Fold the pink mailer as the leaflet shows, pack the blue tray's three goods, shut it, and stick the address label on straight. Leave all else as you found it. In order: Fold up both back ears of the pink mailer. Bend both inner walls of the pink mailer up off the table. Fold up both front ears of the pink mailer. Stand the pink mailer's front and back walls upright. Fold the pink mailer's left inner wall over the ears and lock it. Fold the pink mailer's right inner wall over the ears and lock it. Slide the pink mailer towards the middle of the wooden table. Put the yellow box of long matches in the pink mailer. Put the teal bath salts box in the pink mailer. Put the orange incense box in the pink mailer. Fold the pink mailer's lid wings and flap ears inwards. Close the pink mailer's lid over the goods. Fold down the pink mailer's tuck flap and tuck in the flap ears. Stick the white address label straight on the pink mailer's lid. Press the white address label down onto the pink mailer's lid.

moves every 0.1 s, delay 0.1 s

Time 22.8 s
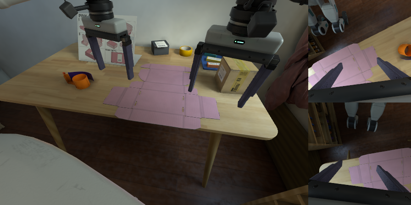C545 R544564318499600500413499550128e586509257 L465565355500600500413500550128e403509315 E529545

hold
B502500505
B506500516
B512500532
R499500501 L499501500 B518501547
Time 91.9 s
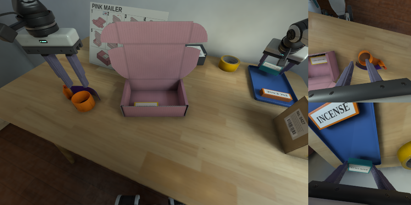C550 R649594383542582539432500573084e611535282 L434576334500600500400500502044e387503275 E500550

R497469494
R499483496
hold
R499499500
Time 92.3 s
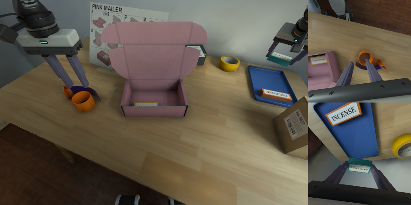C550 R649581380542582539432500574084e613529279 L434576334500600500400500502044e387503276 E500550

hold
R499499500
R487500493500498500500
R472499484500495500500
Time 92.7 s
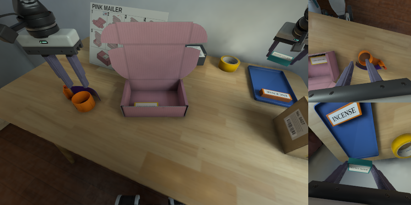C550 R648581380542582539432500574084e613529279 L434576334500600500400500502044e387503276 E500550

R459498475500493500500
R449498469500491500500e522495471
R445499467500490500500
R444499466499490501500
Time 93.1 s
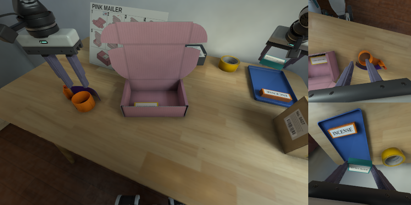C550 R631580371538581544425500566084e622528268 L434576334500600500400500502044e387503275 E500550

R444499467499490501500
R444499467499489500500
R444499466499489500500e504496492
R444498466500490501500
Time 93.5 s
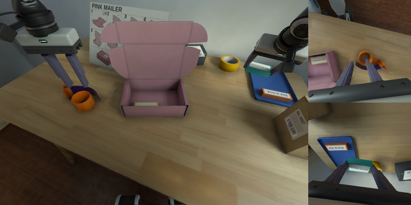C550 R606579357531582549415500553084e626528261 L434576334500600500400500502044e387503275 E500550

R444499467499490501500
R443499469499490500500
R440499474499490500500
R437499480499490501500e481489526
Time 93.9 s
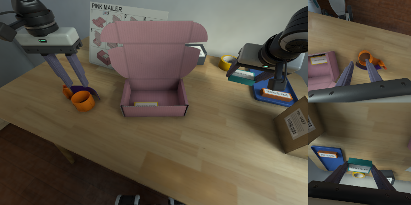C550 R582578343523582553408500540084e625526262 L434576334500600500400500502044e387503275 E500550

R436500489499491501500e472487534
R435500497500492500500e465489539
R435501502500492500500e459492539
R435500504500492501500e456493535
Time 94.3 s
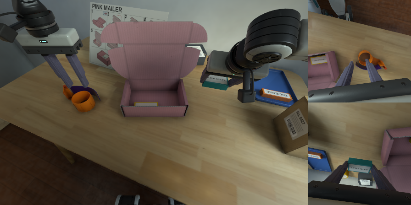C550 R554578339516582555404500527084e614522277 L434576334500600500400500502044e387503276 E500550

R435499504500492501500e453494531
R435499504500491500500e452495527
R435500504500491500500e451497523
R436500504500492501500e449499519
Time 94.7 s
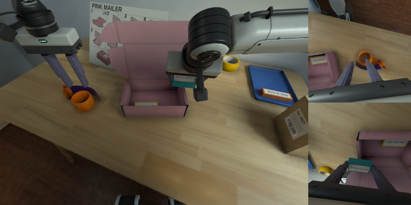C550 R525578341509582556401501515084e593518292 L434576334500600500400500502044e387503275 E500550

R437503504500492501500e450502515
R440507504501492501500e453505511
R459522503501494501500e466514508
R482538502e484522506
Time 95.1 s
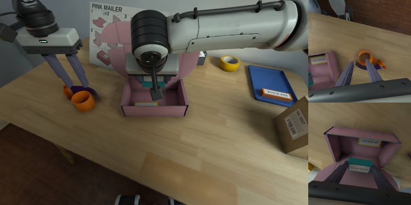C550 R497580343502582557400500504084e570519299 L434576334500600500400500502044e387503275 E500550

R497542502e495522504
R500537501e500518502
R500529500
R501521499
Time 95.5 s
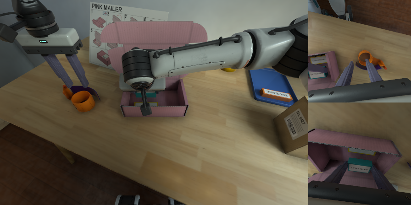C550 R492596344501582557400500502084e566527301 L434576334500600500400500502044e387503275 E500550

R501511500
R500504500500500500508
hold
hold
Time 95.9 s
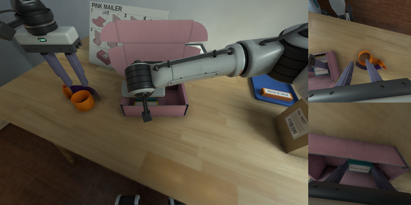C550 R492602344501582557400500501084e565531301 L434575334500600500400500502044e387503275 E500550

hold
R500499500
R500488500
R501474500
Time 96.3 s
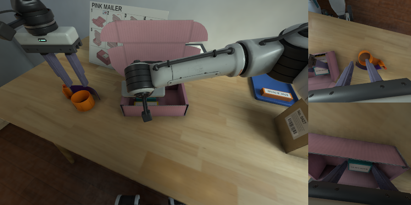C550 R492601344501582557400500501092e565530301 L434575334500600500400500502044e387503275 E500550

R501461500
R502452500500500500497e504473496
R517460498498497499500e519476494
R537475496497494497500e541486491
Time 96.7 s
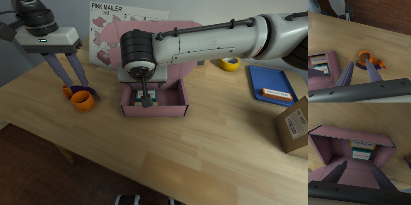C550 R494584344500582557400500501092e567523300 L435576334500600500400500502044e387503275 E500550

R552489496496491497500e556496486
R558497496495490497497e560500480
R560500495495490496500e561502474
R559501494495490496497e556504470
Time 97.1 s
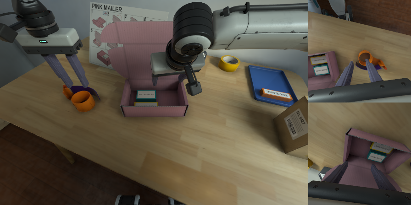C550 R516580341496585552401504486086e590520293 L434576334500600500400500502044e387503275 E500550

R559500494495490496500e552506466
R560500495495490496497e546507463
R560500495495489496500
R560501495494489495497
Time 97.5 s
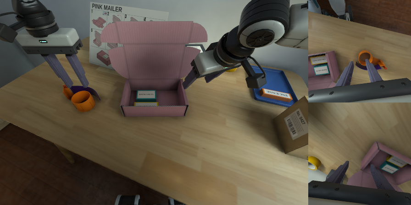C550 R543579338492589545405507470080e613522278 L434576334500600500400500502044e387503275 E500550

R560501496494489495500
R560502498495489496497
R560503501494487495500
R560504504492484493497e509502483
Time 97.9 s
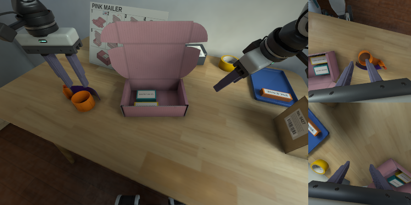C550 R569580336490593536412509453074e627527260 L434576334500600500400500502044e387503275 E500550

R559505507492482493500e504501492
R560506509492482493497e501501498
R560507509492482493500e498499504
R559505509492482493497
